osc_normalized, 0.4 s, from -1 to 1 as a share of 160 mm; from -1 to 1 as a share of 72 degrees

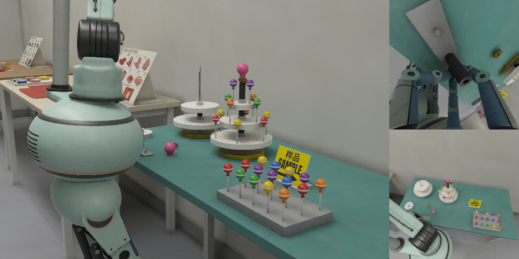R 188 237 35, 30 -41 -86, 52 -69 50, 18, tips 0 -16 133, 16 7 149, -16 6 149. Base. Camera -503 -1315 499, 51 82 -24, 85 -53 0

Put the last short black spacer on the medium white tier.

[0.021, 0.003, 0.152, 0.000, 0.000, 0.000, 0.97, 0.000, 0.000, 0.000, 0.000, 0.000, 0.000, 0.000, 0.000, 0.000, 0.000, 0.000, 0.000]
